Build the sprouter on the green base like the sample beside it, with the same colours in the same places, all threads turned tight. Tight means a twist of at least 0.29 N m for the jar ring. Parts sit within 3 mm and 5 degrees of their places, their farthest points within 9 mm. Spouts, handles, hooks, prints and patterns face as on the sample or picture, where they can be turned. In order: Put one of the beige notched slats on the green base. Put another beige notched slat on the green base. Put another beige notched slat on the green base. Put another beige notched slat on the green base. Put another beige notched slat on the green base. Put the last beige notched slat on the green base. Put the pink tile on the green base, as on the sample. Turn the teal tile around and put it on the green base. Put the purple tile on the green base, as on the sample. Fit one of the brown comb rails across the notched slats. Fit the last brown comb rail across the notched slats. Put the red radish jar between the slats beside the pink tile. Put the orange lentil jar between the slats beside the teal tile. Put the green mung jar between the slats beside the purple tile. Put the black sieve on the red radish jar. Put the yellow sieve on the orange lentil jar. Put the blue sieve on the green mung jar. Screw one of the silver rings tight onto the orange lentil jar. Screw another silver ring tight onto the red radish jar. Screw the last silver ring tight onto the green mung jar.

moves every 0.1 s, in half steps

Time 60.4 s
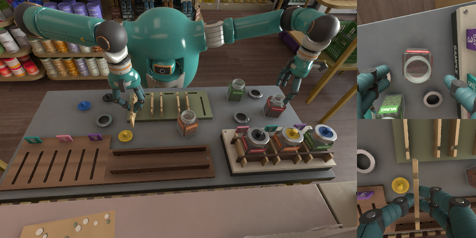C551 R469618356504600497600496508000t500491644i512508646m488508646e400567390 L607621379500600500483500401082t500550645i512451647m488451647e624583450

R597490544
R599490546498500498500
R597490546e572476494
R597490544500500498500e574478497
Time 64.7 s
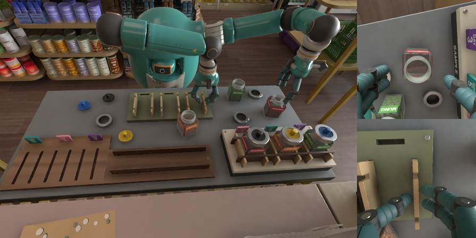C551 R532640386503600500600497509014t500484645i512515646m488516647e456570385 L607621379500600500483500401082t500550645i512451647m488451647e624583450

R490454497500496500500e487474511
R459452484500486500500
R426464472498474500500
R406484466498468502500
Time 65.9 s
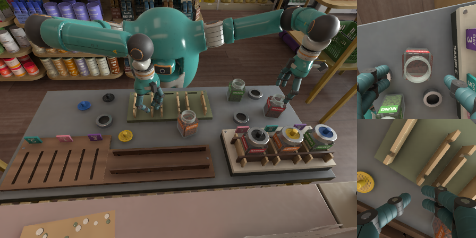C551 R477631366502600500572498569015t500483646i512515646m488516647e406572385 L607621379500600500483500401082t500550645i512451647m488451647e624583450

R400502464498464502500e427520525
R400500464498464502500e432518528
R400502464500464504500e436520530
R400500464498464502500e442518532
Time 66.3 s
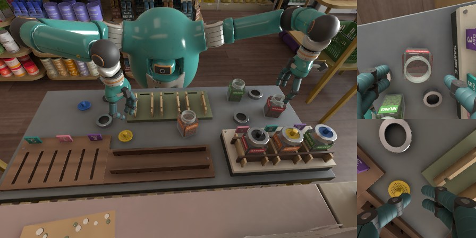C551 R455631358501600501551499586015t500483646i512515646m488516647e390577391 L607621379500600500483500401082t500550645i512451647m488451647e624583450

R400502464498464502500e448518531
R400500466498464502500e454512533
R400502466500466504500
R400500464498464502500
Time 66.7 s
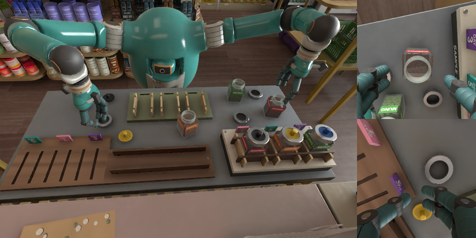C551 R434631350500600501526499596015t500483646i512515646m488516647e379580398 L607621379500600500483500401082t500550645i512451647m488451647e624583450

R400502464498464502500
R400504466498464502500
R404508468500466502500
R420522473500470502500
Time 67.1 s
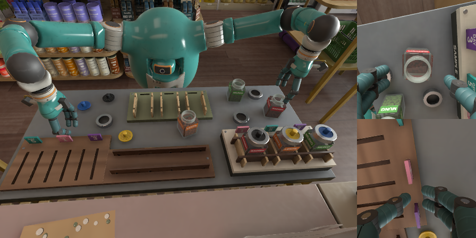C551 R413632342500600501501499600015t500483646i512515646m488516647e372584403 L607621379500600500483500401082t500550645i512451647m488451647e624583450

R441538478498478502500e489510509
R467544488498488502500
R490538497
R500524500
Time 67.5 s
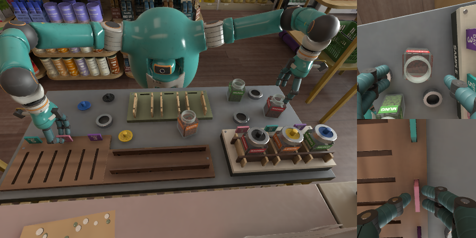C551 R407641340500600501493499600015t500483646i512515646m488516647e370587404 L607621379500600500483500401082t500550645i512451647m488451647e624583450

hold
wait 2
Rt500506500i500496500m500495500
hold
Ri500496500m500495500
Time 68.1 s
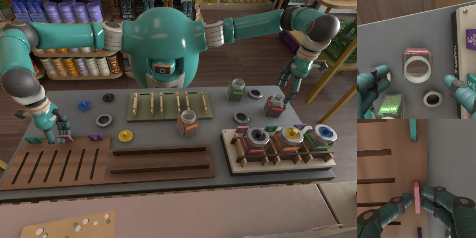C551 R407641340500600501493499600009t500487646i512513646m488513647e370587404 L607621379500600500483500401082t500550645i512451647m488451647e624583450

Rt500506500i500495500m500494500
Rt500505500m500494500
Rt500501500i500495500m500499500
Rt500512494i500492496m500491495
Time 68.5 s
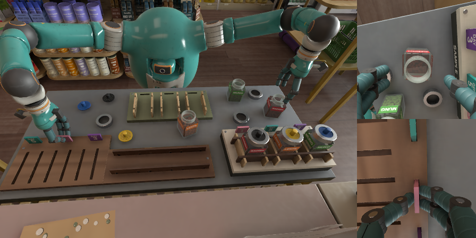C551 R407641340500600501493499600004t500490647i512511647m488510648e370587404 L607621379500600500483500401082t500550645i512451647m488451647e624583450

Rt500523486i500483491m500482490
Rt500531479i500477487m500475486
hold
R500488502t500529481
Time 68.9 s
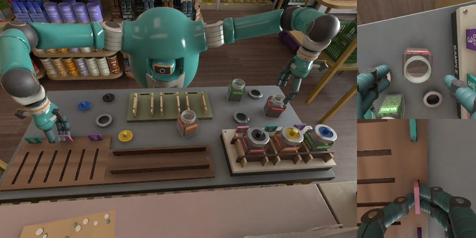C551 R407641340500600501493499600000t500492645i512509646m488509646e370587404 L607621379500600500483500401082t500550645i512451647m488451647e624583450

R502466502
R517452515
R543452541502500498500
R562460560502500496500
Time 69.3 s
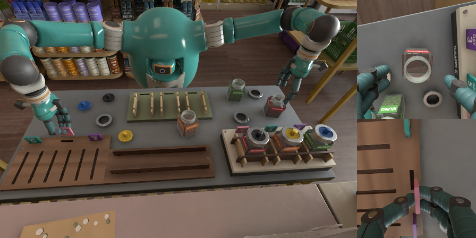C551 R411633344500600501493499600000t500492645i512509646m488509646e370585406 L607621379500600500483500401082t500550645i512451647m488451647e624583450

R572470568502500496500
R575480572e501482510
R575484572504500496500e504478508
R575484574e506484502
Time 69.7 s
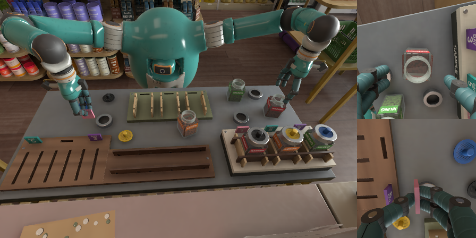C551 R427627360502600502493498600000t500492645i512509646m488509646e370581408 L607621379500600500483500401082t500550645i512451647m488451647e624583450

R575482574504500496500
R575482572504500494500
R577482571
R577486573504498496500
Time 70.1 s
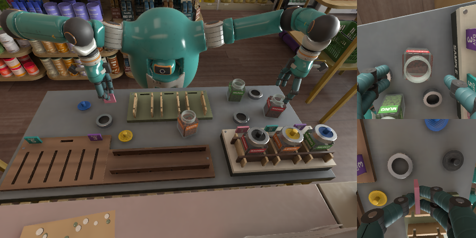C551 R442624376504600503493498600000t500492645i512509646m488509646e373578406 L607621379500600500483500401082t500550645i512451647m488451647e624583450

R577488573504498496500e529478478
R575494574504500496500e533472480
R575506574504500496500
R568528568504500496500
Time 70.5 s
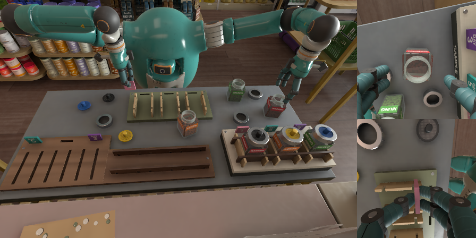C551 R458623393506600504492496600000t500492645i512509646m488509646e381572401 L607621379500600500483500401082t500550645i512451647m488451647e624583450

R560550556502500496500
R540562538
R519560519e515512479
R504542506502500498500e504510492
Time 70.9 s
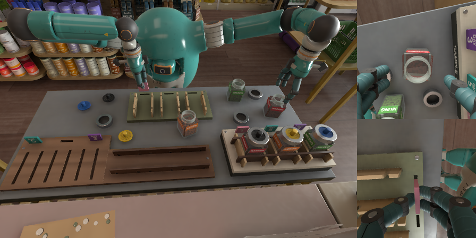C551 R467635401508600505492496600000t500492645i512509646m488509646e388573394 L607621379500600500483500401082t500550645i512451647m488451647e624583450

R500518502
hold
hold
hold
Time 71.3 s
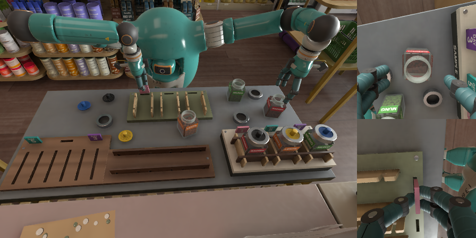C551 R468637402508600505492495600000t500492645i512509646m488509646e388574394 L607621379500600500483500401082t500550645i512451647m488451647e624583450

R500502498502498500500
R500506496504498500500
R500508498
R500508500
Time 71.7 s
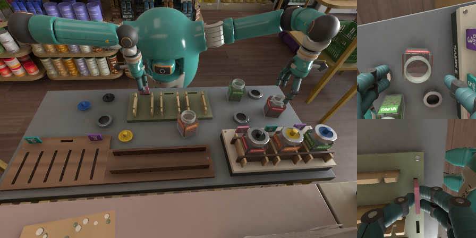C551 R468639401508599507492493599000t500492645i512509646m488509646e388575393 L607621379500600500483500401082t500550645i512451647m488451647e624583450

R498506500500500502500
R498504498500500504500
R500504498500500508500
R504506500499500512500
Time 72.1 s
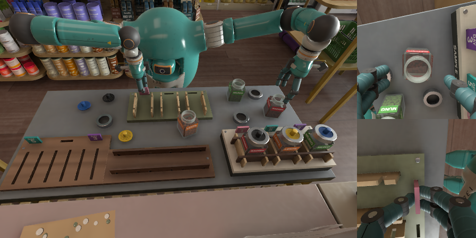C551 R467640401504600507492493599000t500492645i512509646m488509646e390575392 L607621379500600500483500401082t500550645i512451647m488451647e624583450

R506510502499500512500t500528482i500477487
R506512502499500510500
R504508500498500506500
hold
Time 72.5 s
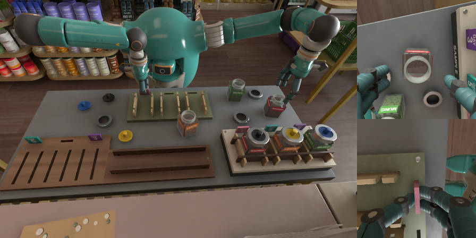C551 R468641401498600506492494599000t500492645i512509646m488509646e396574389 L607621379500600500483500401082t500550645i512451647m488451647e624583450

hold
Rt500522488i500482491m500481491
Rt500508497i500494498m500493498
Rt500499500i500501500m500501500
Rt500498500i500502500m500502500
Rt500497500i500503500m500503500
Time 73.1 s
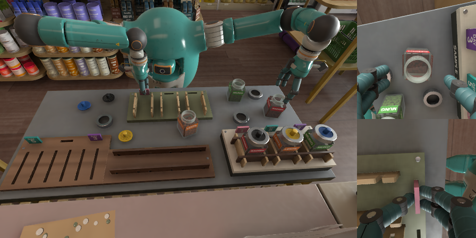C551 R468641401498600506492494600005t500489645i512511646m488511647e396574389 L607621379500600500483500401082t500550645i512451647m488451647e624583450

Rt500496500i500504500m500504500
Rt500494500i500505500m500504500
Ri500503500
Rt500497500
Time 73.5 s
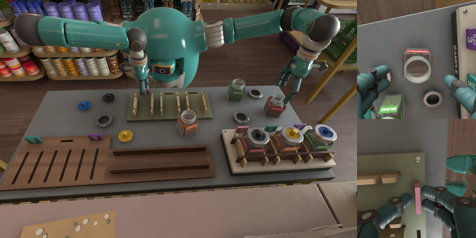C551 R468641401498600506492494600014t500484645i512516646m488515647e396574389 L607621379500600500483500401082t500550645i512451647m488451647e624583450

hold
R500496500
R498474500
R492452495500508500500
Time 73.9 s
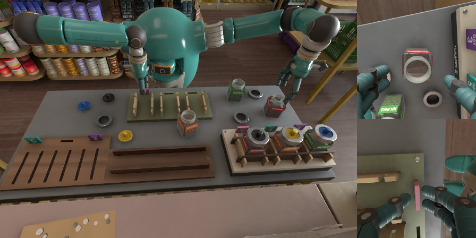C551 R468638401498600506493494600015t500483645i512516646m488515647e395573389 L607621379500600500483500401082t500550645i512451647m488451647e624583450

R468450476500534502500
R441462458500560504500e441490548
R427480448498572504500e433500552
R423494447498576504500e439510550
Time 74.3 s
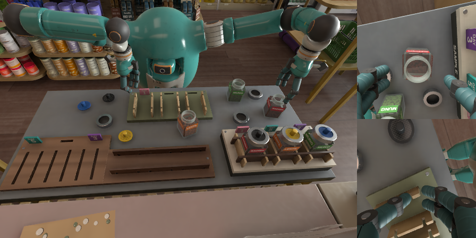C551 R455631392499600506537495593015t500483645i512516646m488515647e384571398 L607621379500600500483500401082t500550645i512451647m488451647e624583450

R422502445498578506500
R424500445498578504500
R425500447498576504500
R423502447498576504500
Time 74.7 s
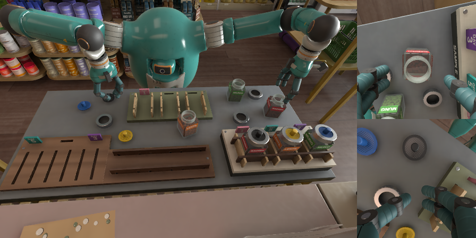C551 R439631380499600505583498556015t500483645i512516646m488515647e373575408 L607621379500600500483500401082t500550645i512451647m488451647e624583450

R423500447498576504500
R423500447498578504500e478508529
R425500447498578504500
R425500447496576504500
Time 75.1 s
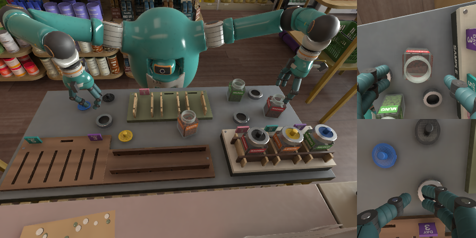C551 R423631368499600504600501500015t500483645i512516646m488515647e367578414 L607621379500600500483500401082t500550645i512451647m488451647e624583450

R425502449498576504500
R425502449498576502500
R425500447498576502500
R425500447498578502500
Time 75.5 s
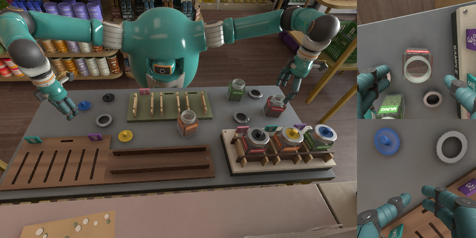C551 R406631356500600503583502445015t500483645i512516646m488515647e365581416 L607621379500600500483500401082t500550645i512451647m488451647e624583450

R425500449498576502500e504496496
R425500449498576502500
R425500447498576502500
R427508448498576502500
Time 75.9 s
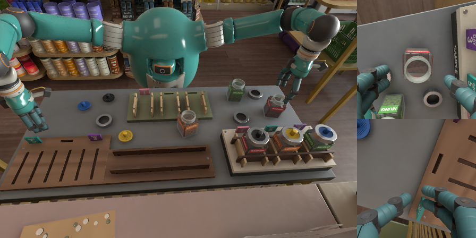C551 R390631344500600502539502408015t500483645i512516646m488515647e366581414 L607621379500600500483500401082t500550645i512451647m488451647e624583450

R435524456498566502500
R448538465498552502500
R471542480498530502500
R492538495
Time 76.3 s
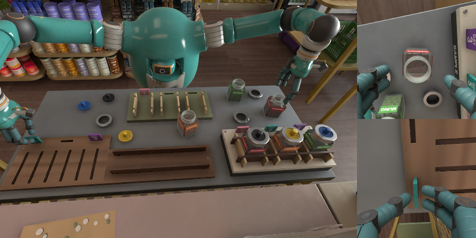C551 R381639338500600502507502400015t500483645i512516646m488515647e367583411 L607621379500600500483500401082t500550645i512451647m488451647e624583450

R500524500
hold
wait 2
Rt500505500i500496500m500495500
hold
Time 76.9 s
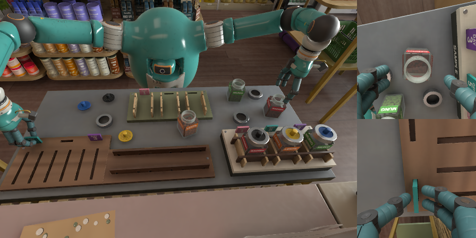C551 R381641338499600501507501400014t500484645i512515646m488515647e367584411 L607621379500600500483500401082t500550645i512451647m488451647e624583450

Ri500496500m500494500
Rt500505500i500496500m500494499
Rt500505500i500496500m500494499
Rt500499500i500496500m500499500
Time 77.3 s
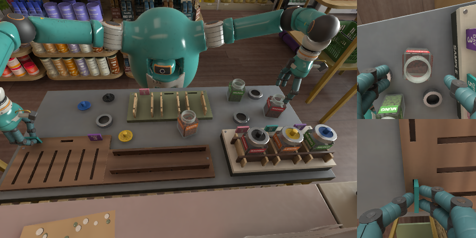C551 R381641338499600501507501400004t500489646i512511647m488509647e367584411 L607621379500600500483500401082t500550645i512451647m488451647e624583450

Rt500505497i500496498m500495498
Rt500518490i500488494m500486493
Rt500529483i500481490m500478488
Rt500530481i500479489m500476487
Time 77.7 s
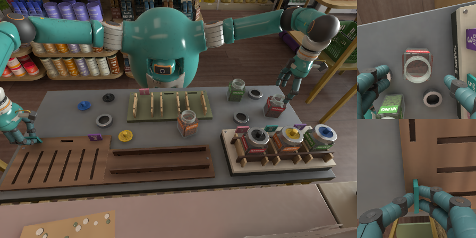C551 R381641338499600501507501400001t500491645i512509646m488508646e367584411 L607621379500600500483500401082t500550645i512451647m488451647e624583450

R502488502i500478489
R504466502500498498500t500528482
R512454507500488498500m500476487
R531460516500476500500
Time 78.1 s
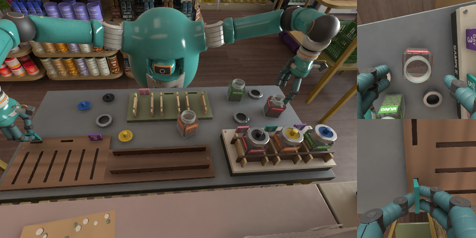C551 R383635339500600501511501401000t500491644i512509646m488508646e367583411 L607621379500600500483500401082t500550645i512451647m488451647e624583450

R544474523500468500500e499486510
R548484525502464498500
R548490525502462498500
R548496527500462498500
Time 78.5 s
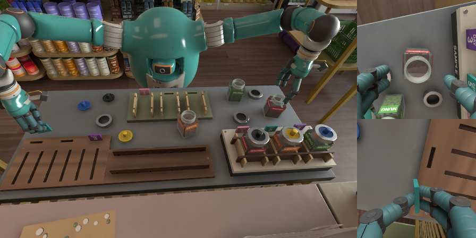C551 R392631344500600502537501407000t500491644i512509646m488508646e367581413 L607621379500600500483500401082t500550645i512451647m488451647e624583450

R548496527500462498500
R548496525500464498500
R548496525500464498500 L500500500
R548496525500464498500
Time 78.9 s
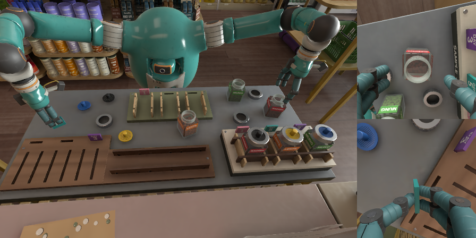C551 R403630350501600501562500421000t500491644i512509646m488508646e366580415 L607621379500600500483500401082t500550645i512451647m488451647e624583450

R546496525502464498500
R548496525502462498500
R548496527500462498500
R548496527500464498500e506488500
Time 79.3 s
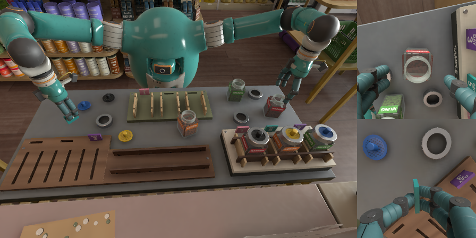C551 R413629356502600502581500442000t500491644i512509646m488508646e367580414 L607621379500600500483500401082t500550645i512451647m488451647e624583450

R548496525500464498500
R548496525500462498500
R548496525500462496500
R548496527500464496500
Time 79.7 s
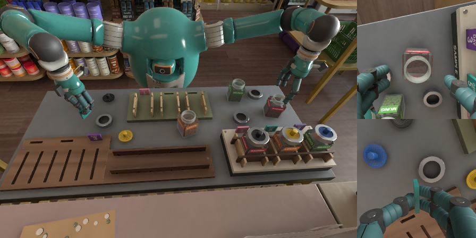C551 R423628362503600503594498467000t500491644i512509646m488508646e368578413 L607621379500600500483500401082t500550645i512451647m488451647e624583450

R546496527500464498500
R548496525500464498500
R548496525500464496500
R548496527500464496500
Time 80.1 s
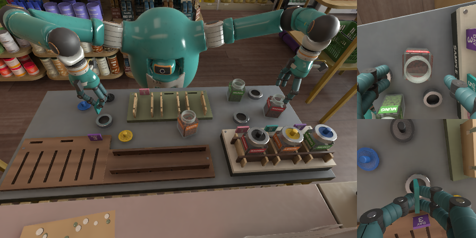C551 R433627368504600503600497494000t500491644i512509646m488508646e371577410 L607621379500600500483500401082t500550645i512451647m488451647e624583450

R548496527498462498500
R548496525498462498500
R548496525500464496500e519486485
R546496527500464496500
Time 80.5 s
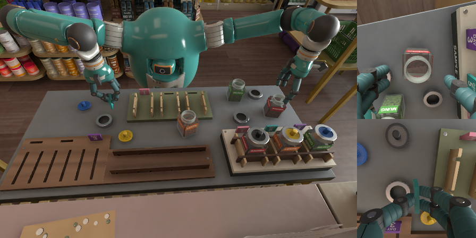C551 R443627374504600504597495522000t500491644i512509646m488508646e375574406 L607621379500600500483500401082t500550645i512451647m488451647e624583450

R546496527498464498500
R548496525498464498500t500527483i500478488m500475486
R548496525500462496500
R548496527500462496500
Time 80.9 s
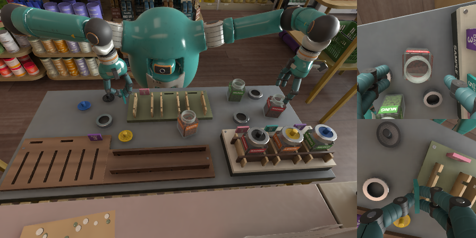C551 R454626380505600504587493549000t500491644i512509646m488508646e380572402 L607621379500600500483500401082t500550645i512451647m488451647e624583450

R548496527498464496500
R548496527498464496500e531486482
R546496527498464498500
R546496527498464498500
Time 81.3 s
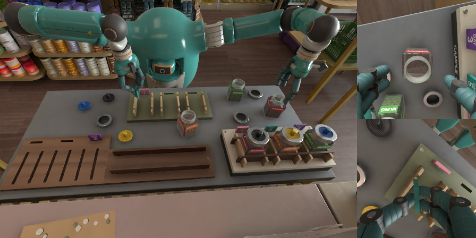C551 R464625386506600505570493571000t500491644i512509646m488508646e387570397 L607621379500600500483500401082t500550645i512451647m488451647e624583450

R548496527498464496500
R548496527498464496500
R548496527498462496500
R546498525498462496500e541488483
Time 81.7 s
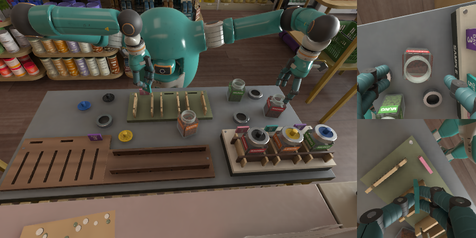C551 R474624392507600505547493588000t500491644i512509646m488508646e395569392 L607621379500600500483500401082t500550645i512451647m488451647e624583450

R546500525498464496500e543490483
R548500527498464496500
R546506527498464496500
R546512527498464496500
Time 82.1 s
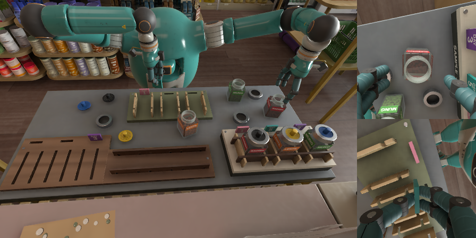C551 R484625398507600505520493598000t500491644i512509646m488508646e405567388 L607621379500600500483500401082t500550645i512451647m488451647e624583450

R546522525498464496500
R546534525498466496500
R535544520498472498500e543512481
R519550511500484498500
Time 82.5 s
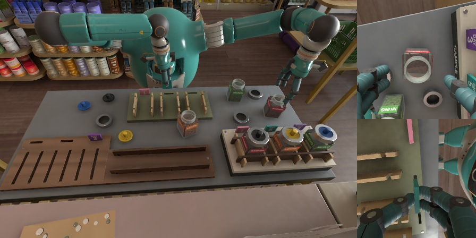C551 R493632403508600506495494600000t500491644i512509646m488508646e416570383 L607621379500600500483500401082t500550645i512451647m488451647e624583450

R506540506500494500500
R500520502
hold
hold
hold
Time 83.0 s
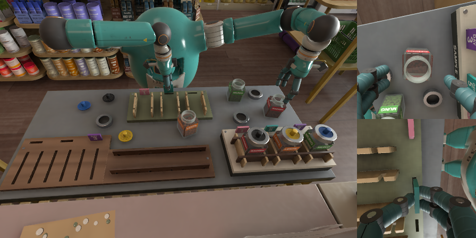C551 R494637404508600506493494600000t500491644i512509646m488508646e417572381 L607621379500600500483500401082t500550645i512451647m488451647e624583450

R502504498500498498500
R502508498500496500500
R500508498
R500508498
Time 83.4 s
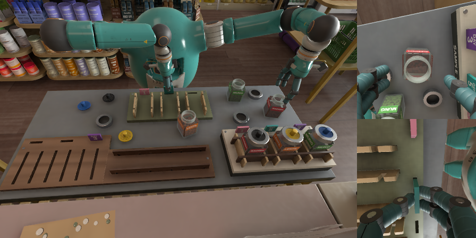C551 R494638403508600507491494599000t500491644i512509646m488508646e418573381 L607621379500600500483500401082t500550645i512451647m488451647e624583450

R498506500
R498504500500500502500
R500504500500500506500
R504506500499500512500
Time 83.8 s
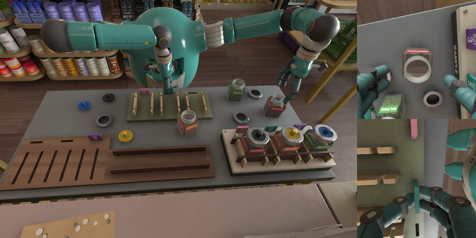C551 R494639403506600507491494599000t500491644i512509646m488508646e419574380 L607621379500600500483500401082t500550645i512451647m488451647e624583450

R506510500499500514500
R506512502499500512500t500526484
R504508500
hold
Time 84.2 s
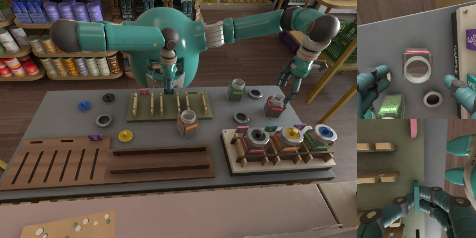C551 R495641403497600506491494599000t500491644i512509646m488508646e425573380 L607621379500600500483500401082t500550645i512451647m488451647e624583450

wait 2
Rt500521489i500483491m500480490
Rt500507497i500494498m500493497
Rt500499500i500501500m500501500
Rt500498500i500502500m500502500
Rt500497500i500503500m500503500
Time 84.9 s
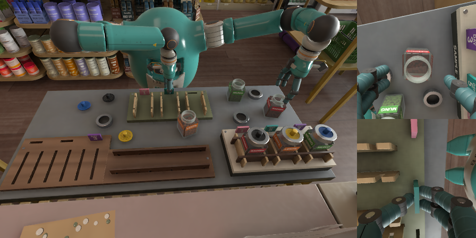C551 R495641403498600506491494599005t500489645i512511646m488510646e425573380 L607621379500600500483500401082t500550645i512451647m488451647e624583450

Rt500497500i500503500m500503500
Rt500497500i500503500m500503500
Rm500504500
Rt500498500i500502500
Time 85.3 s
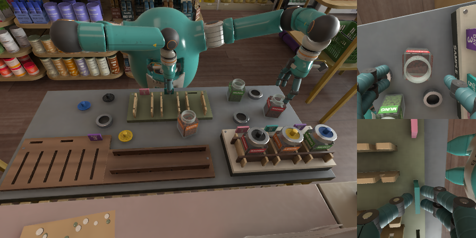C551 R495641403498600506491494599011t500486645i512514646m488514646e425573380 L607621379500600500483500401082t500550645i512451647m488451647e624583450

Rt500498500
R500496500
R500474500t500498501i500501501
R494454494e487474515
